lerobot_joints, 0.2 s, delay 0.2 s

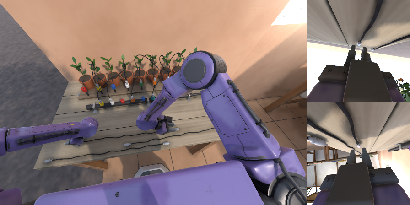R joints 115 -11 34 107 -38 -93 29, 353 -164 42, -2 -76 -65, 100 -3 0, 22. L joints 102 60 40 123 -84 -125 24, 367 417 41, 1 77 -64, -100 1 0, 22. Torso joints 774. Base. Camera 122 -11 659, 57 -9 -82, -15 -99 0
{"right_j1.pos": 115.4, "right_j2.pos": -11.2, "right_j3.pos": 34.2, "right_j4.pos": 106.8, "right_j5.pos": -38.3, "right_j6.pos": -93.1, "right_j7.pos": 29.5, "right_grip.pos": 24, "left_j1.pos": 102.0, "left_j2.pos": 60.2, "left_j3.pos": 39.9, "left_j4.pos": 122.8, "left_j5.pos": -83.6, "left_j6.pos": -125.2, "left_j7.pos": 24.0, "left_grip.pos": 24, "t1.pos": 773.5, "forward.pos": 0.0, "left.pos": 0.0, "turn_left.pos": 0.0}

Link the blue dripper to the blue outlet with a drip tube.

{"right_j1.pos": 112.7, "right_j2.pos": -10.1, "right_j3.pos": 31.2, "right_j4.pos": 107.2, "right_j5.pos": -42.8, "right_j6.pos": -90.0, "right_j7.pos": 29.4, "right_grip.pos": 24, "left_j1.pos": 99.4, "left_j2.pos": 61.7, "left_j3.pos": 39.1, "left_j4.pos": 119.8, "left_j5.pos": -89.8, "left_j6.pos": -120.4, "left_j7.pos": 19.9, "left_grip.pos": 24, "t1.pos": 773.8, "forward.pos": 0.0, "left.pos": 0.0, "turn_left.pos": 0.0}
